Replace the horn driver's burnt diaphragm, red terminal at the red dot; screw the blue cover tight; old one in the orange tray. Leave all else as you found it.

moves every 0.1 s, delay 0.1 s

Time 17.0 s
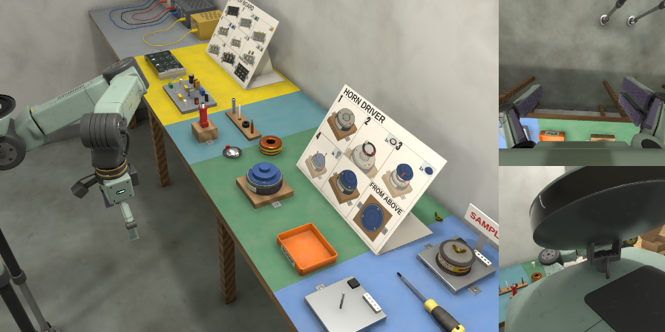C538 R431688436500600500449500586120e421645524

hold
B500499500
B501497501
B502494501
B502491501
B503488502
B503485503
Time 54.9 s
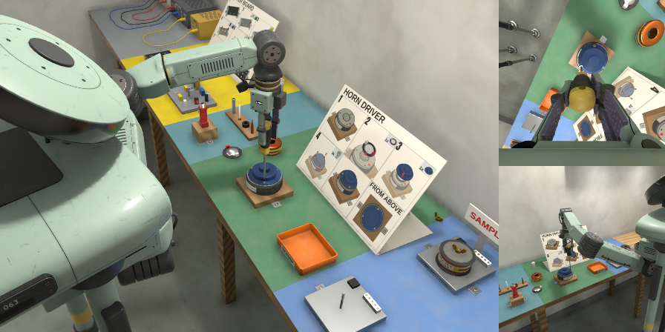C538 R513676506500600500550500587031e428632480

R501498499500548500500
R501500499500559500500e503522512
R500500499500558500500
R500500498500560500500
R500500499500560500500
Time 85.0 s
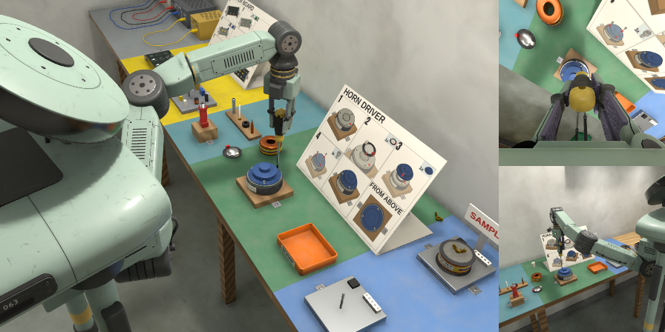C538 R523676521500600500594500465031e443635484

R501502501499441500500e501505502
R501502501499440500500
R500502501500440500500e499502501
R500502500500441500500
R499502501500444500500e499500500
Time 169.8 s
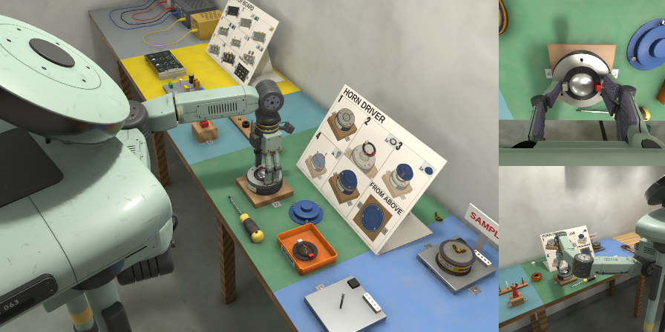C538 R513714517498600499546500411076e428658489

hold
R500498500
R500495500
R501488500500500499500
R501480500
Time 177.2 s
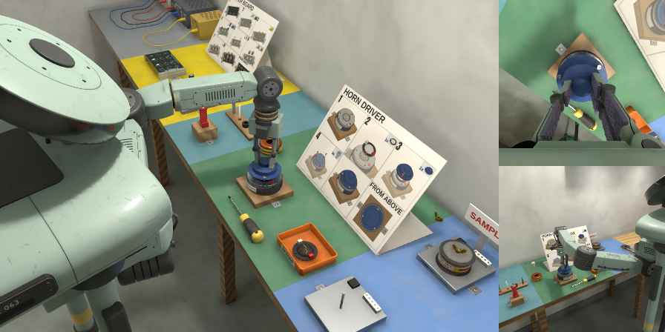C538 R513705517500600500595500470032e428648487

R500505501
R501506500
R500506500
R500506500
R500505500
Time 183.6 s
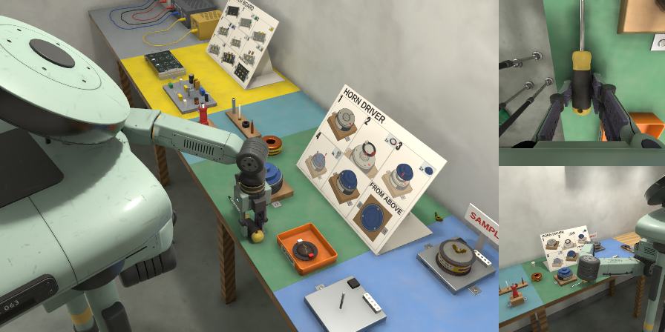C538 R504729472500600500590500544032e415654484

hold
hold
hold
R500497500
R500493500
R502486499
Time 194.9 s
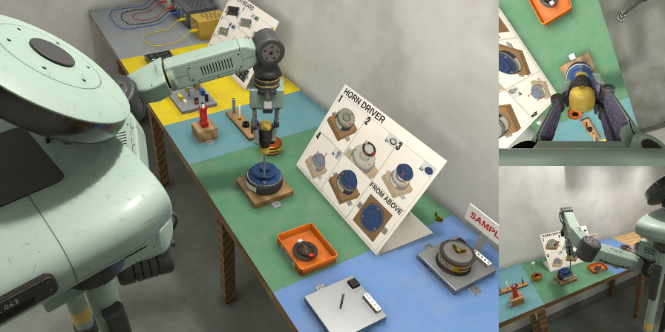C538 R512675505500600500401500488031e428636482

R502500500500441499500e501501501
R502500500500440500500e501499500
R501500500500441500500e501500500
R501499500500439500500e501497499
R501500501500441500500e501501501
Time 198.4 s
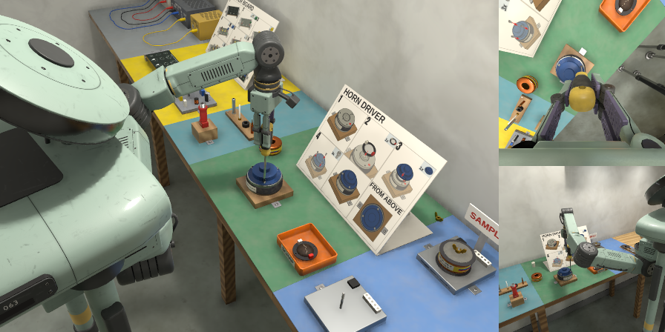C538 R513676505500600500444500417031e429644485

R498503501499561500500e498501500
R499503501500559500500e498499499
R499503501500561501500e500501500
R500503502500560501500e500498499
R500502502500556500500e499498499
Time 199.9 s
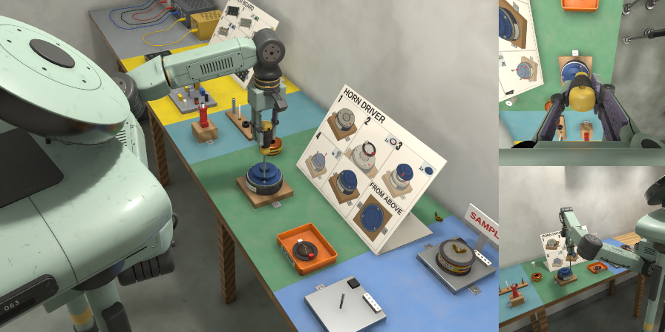C538 R512675505499600500411499455031e428635481

R502500500500441500500e502500500
R502500501500441500500e502502501
R501499501500440500500e501502501
R501500501500440500500e501500501
R500500501500440500500e500499500
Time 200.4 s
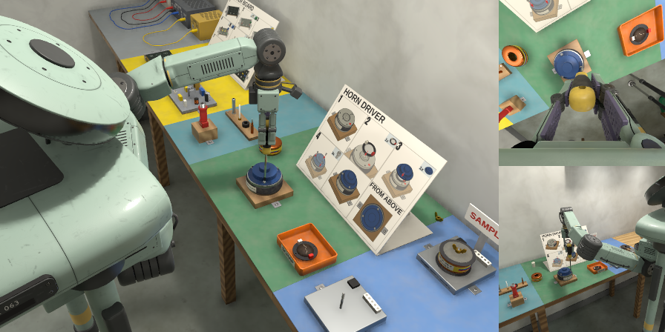C538 R513675505500600500511500401031e428635481

R500500501500441500500e500498499
R500500502500439500500e501502501
R500500502500441500500e501498499
R499500501500441500500e500499500
R498499501500440500500e499498499
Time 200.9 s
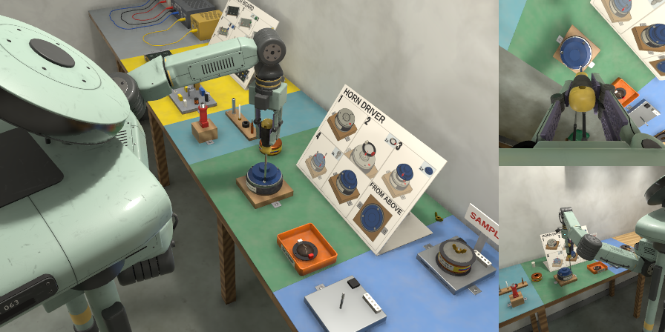C538 R513675506501600500590499457031e429634481

R499500501500440500500e500502501
R499500501500440500500e500501500
R499500500500441500500e500501501
R498499500500445500500
R499500500500464500500
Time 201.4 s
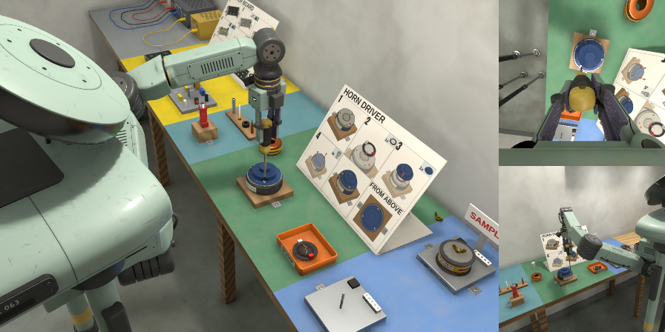C538 R513675507500600501571499570031e428635481

R500500500500488500500
hold
hold
R500502499
R500505499500504500500
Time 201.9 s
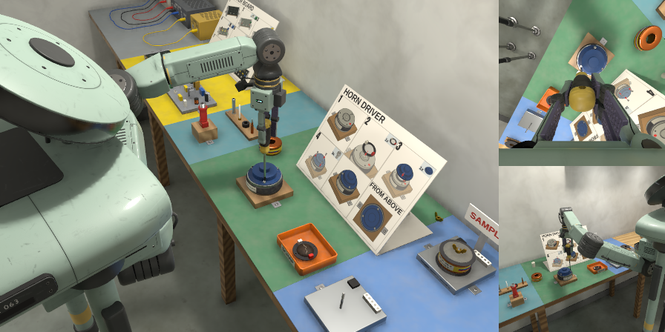C538 R512675507500600501545500589031e428632480

R500505500500524500500
R501504500500547500500e502521511
R502503500499558500500
R502503500499559500500
R501503500499560499500
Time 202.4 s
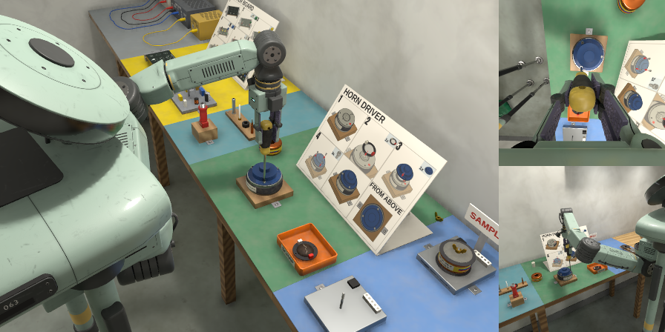C538 R513676506499600501587500550031e429639483

R501503499499561499500e501512505
R501503499499561500500e500506502
R501503498499560500500e500505502
R500503498499561500500e498502500
R500503499499562500500
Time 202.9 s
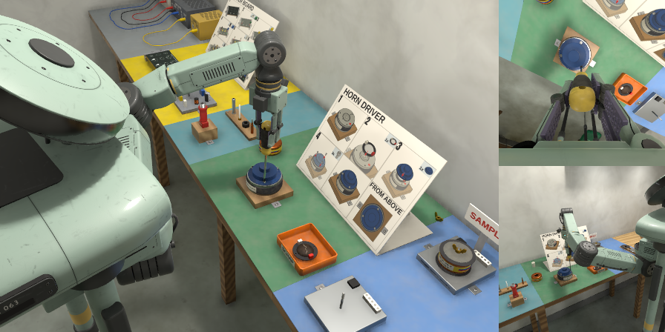C538 R513676506500600501576501435031e430644486

R499503499499559500500e498501500
R499503499499559500500
R499503499499560500500e498498499
R499503500499561501500
R498503500499561501500e498497498
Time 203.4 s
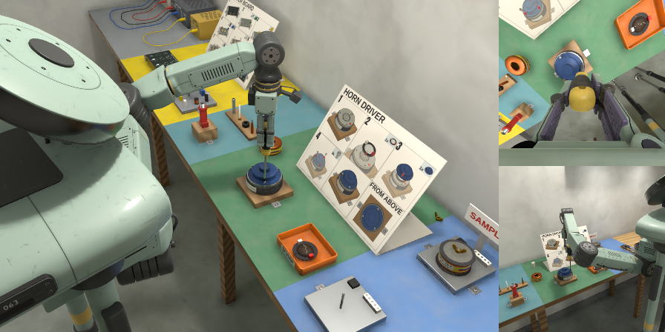C538 R513676505500600500474501403031e429644486

R498503500499560500500
R498503500499561500500e498500500
R499503501500559501500e500499500
R499503501500561501500e499498499
R499503501500561501500e500501500
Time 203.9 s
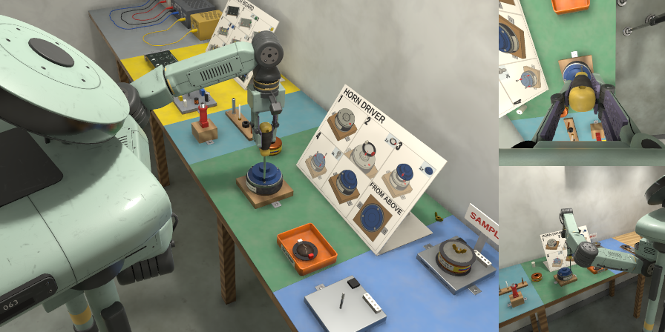C538 R512677505500600500402500480031e428644485

R499503502500561500500e500500500
R500502502500557500500e500500500
R500499501500536500500
R500496500500509500500
R500495500500478500500
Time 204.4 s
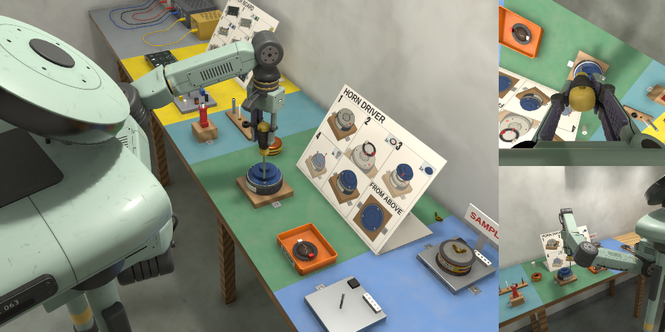C538 R512676506500600500422500562031e429644485

R500497499500453500500
R501499499500442500500
R501499499500440500500
R501500499500439500500
R501500499500439500500e499492496
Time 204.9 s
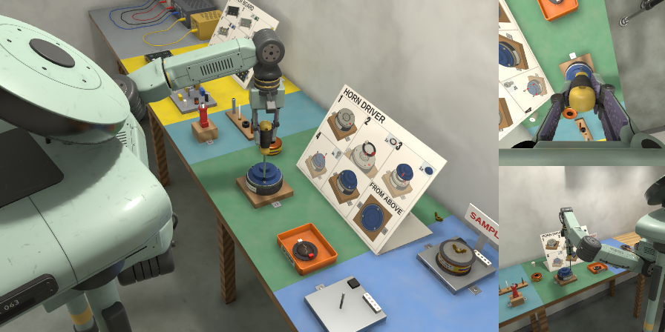C538 R512675505500600500403500477031e428637482

R501499500500440500500e500498499
R501500500500441500500e500502501
R501500500500440500500e500500500
R502500500500441500500e501502501
R501500501500441500500e501502501
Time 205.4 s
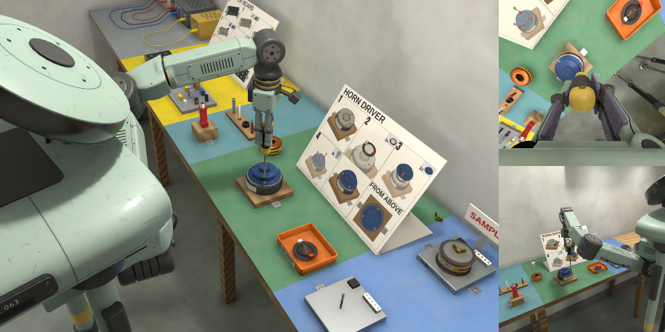C538 R513675505500600499479499402031e428634481

R501500501501440500500e501500500
R501499502501440500500e500498499
R500499501500440500500e501498499
R500500501500440500500e500502501
R500500502500440500500e500500500
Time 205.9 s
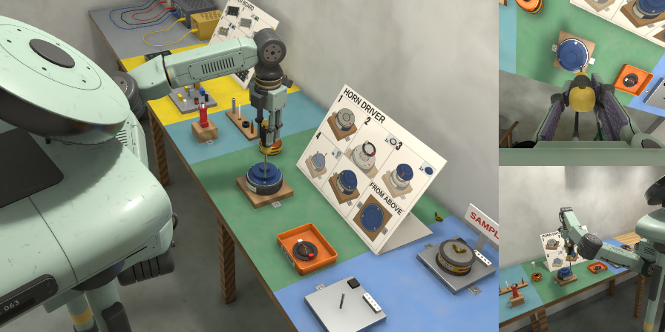C538 R513675506500600500578500438031e428634481

R500500502500440500500e500502501
R499500501500440500500e499498499
R499500501500440500500e499497498
R498499500500441500500e499502501
R498500500500440500500e499504502
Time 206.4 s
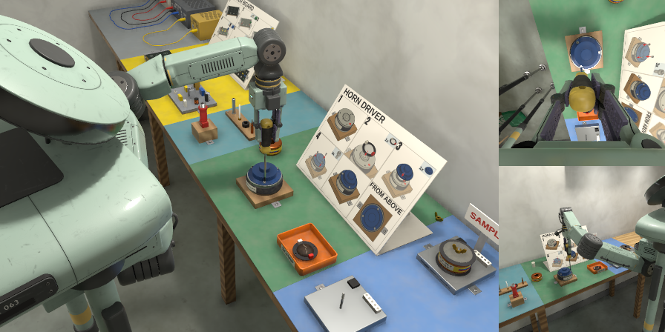C538 R513675507500600500590500543031e428634481

R498501500500444500500e499502501
R499503500500466500500
R500504500500491500500
R501504500500523500500
R502503500500547500500
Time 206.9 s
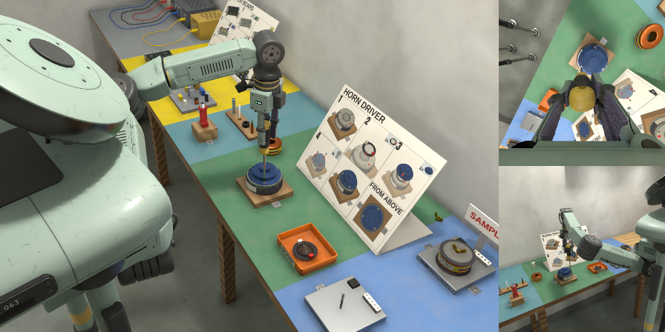C538 R512677507500600500551500586031e428635481

R502503500500557500500
R502503500499560500500
R501503499499561500500
R501503499499562500500e501512505
R501503499499561500500e499503501
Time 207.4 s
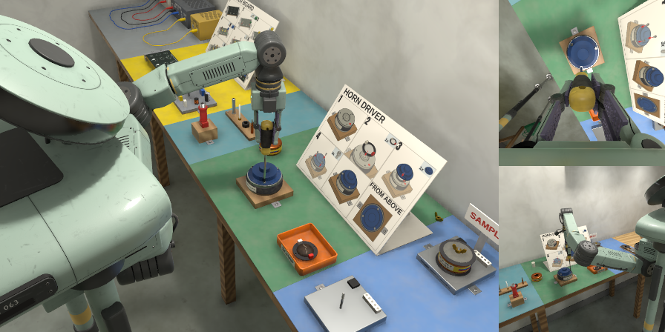C538 R513677506500600501600500497031e430643485

R500503499499561500500
R500503498499561500500e499504501
R500503499499561500500e498496498
R499503499499561500500
R499503499499560500500e498500499
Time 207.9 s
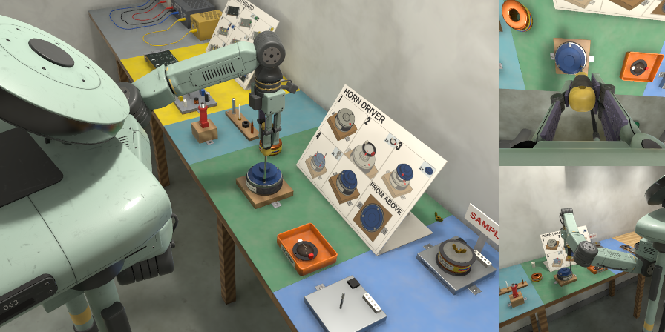C538 R513677506500600501540500408031e429644486

R499503499499560501500
R499503499499561501500e499497499
R499503500499560501500
R498503500499561500500e498501500
R498503500500560500500e498500499
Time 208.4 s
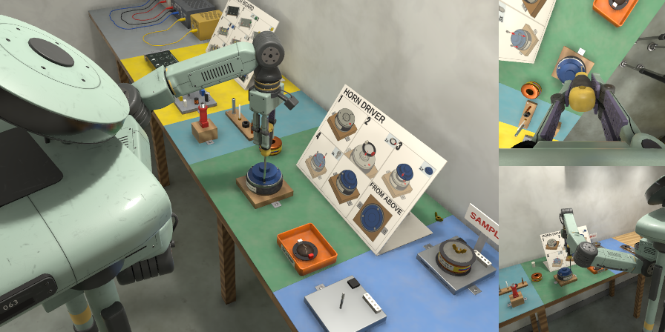C538 R513677505500600500435500424031e429644486

R499503500500561500500e498497498
R499503501500561501500e500500500
R499503502500559501500e500499500
R499503502500561500500e500502501
R500503502500557500500
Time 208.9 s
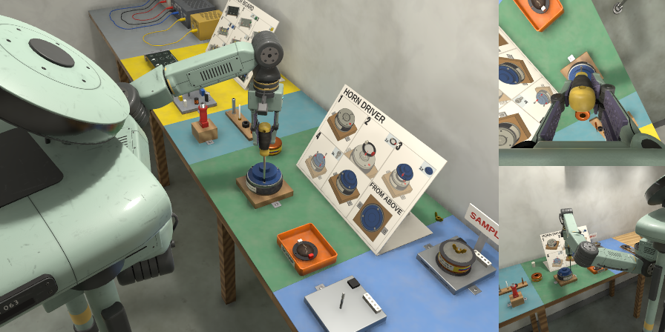C538 R512677505500600500403500524031e428643485

R500503501500537500500
R501503501500514500500
R500503500
R500503500500500500500
R500502500
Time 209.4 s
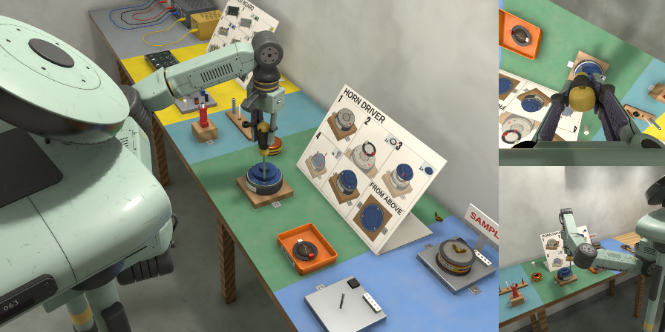C538 R512677506500600500423500563031e429646486

R500499501
R500496500500496500500
R500495499500475500500
R500497499500453500500e497481492
R501499499500442500500
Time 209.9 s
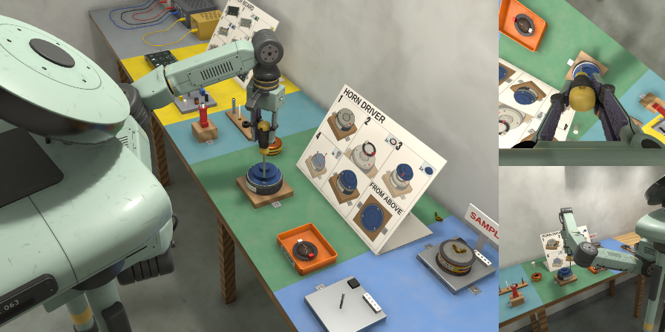C538 R512676506500600500409500542031e429644486

R501499499500441500500
R501500499500441500500
R501500499500441500500e499491495
R502499499500440500500e500496498
R502500500500439499500e501501501
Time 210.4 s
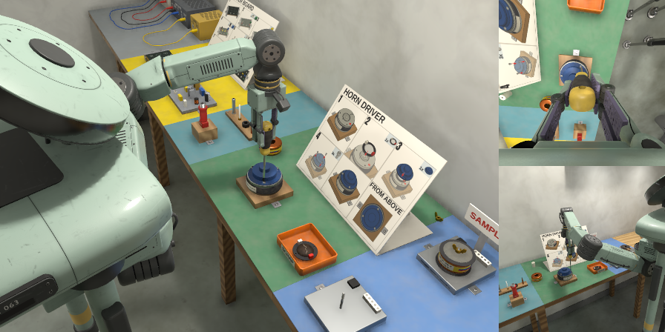C538 R512676505500600499422499437031e428635481

R502500501501440500500e500498499
R501500501500440500500e501500500
R501499501500441500500e501501501
R501500501500441500500e501500500
R501500501500441500500e501502501
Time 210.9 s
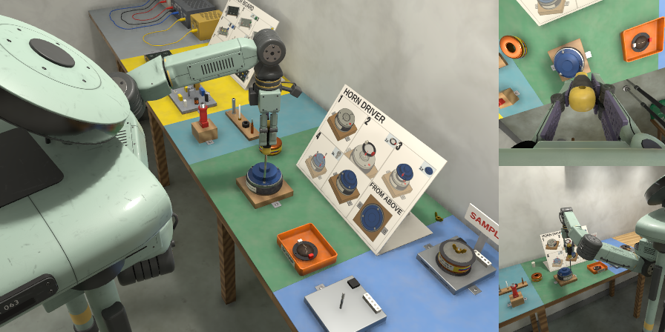C538 R513675505500600500524500403031e428635481

R500500501500441500500e500500500
R499500502500441500500e500500500
R499500502500441500500e500498499
R499500501500440500500e500502501
R499499501500441500500e500497499
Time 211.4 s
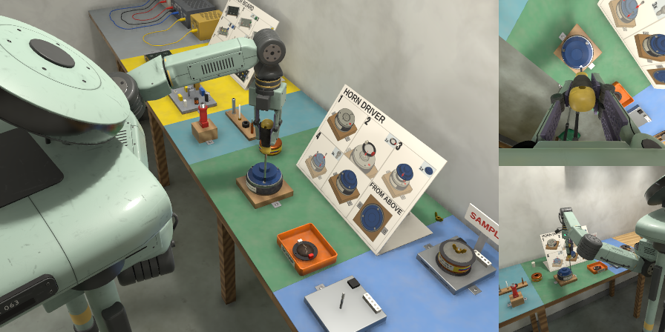C538 R513676506500600500598500479031e428635481

R499500501500441500500e500499500
R499500500500441500500e500500500
R499500500500440500500e500501500
R498500500500444500500
R499502500500464500500e499495497
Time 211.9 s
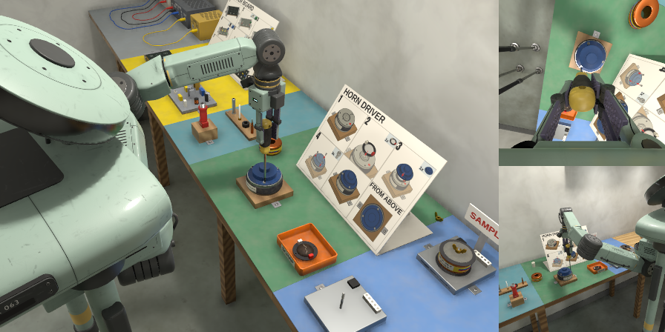C538 R513676507500600500563500578031e428634481

R500504500500491500500
R501505500500523500500
R502503500500547500500
R502503500500557500500
R502503500499560500500e501515507
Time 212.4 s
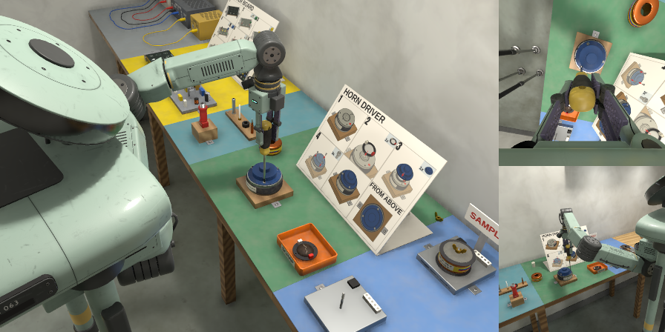C538 R513677506500600501573500568031e428636482

R501503499499561499500
R501503499499560499500
R501503499499561500500e502513506
R501503499499560500500e500504502
R500503498499560500500
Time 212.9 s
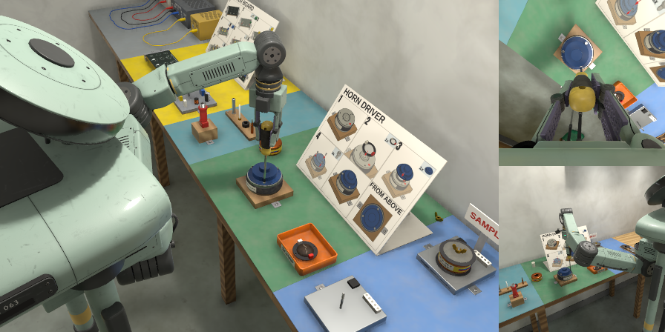C538 R513677506500600501589500453031e430643485

R500503498499560500500e498502500
R499503499499561500500e498501500
R499503499499560500500e498499499
R499503499499560500500
R499503499499561500500e499500500
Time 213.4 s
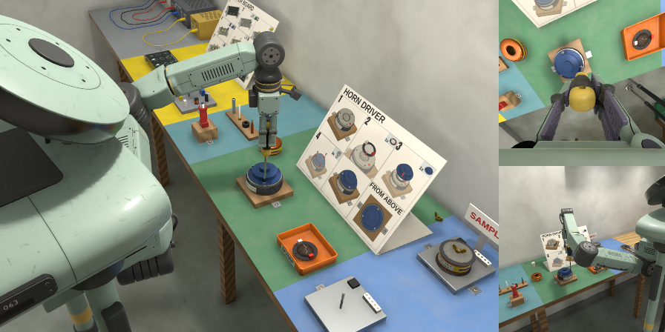C538 R513677505500600500497500400031e429644485

R499503500499560501500
R498503500499561500500e498499499
R498503500500560500500e498500499
R498503500500560500500e498500499
R499503501500560501500e500500500
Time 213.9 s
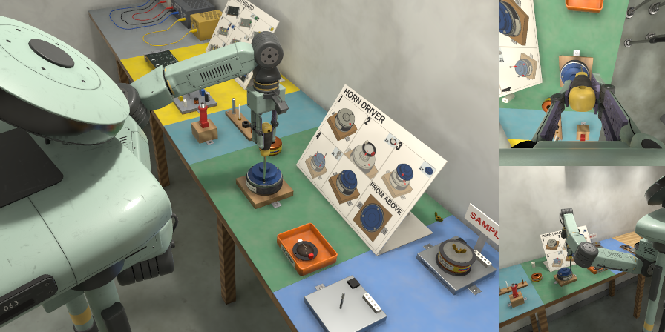C538 R512677505501600500409501459031e428644485

R499502502500561501500e500499500
R499503502500561500500e499500500
R500502502500556500500
R500499501500536500500
R500496501500510500500
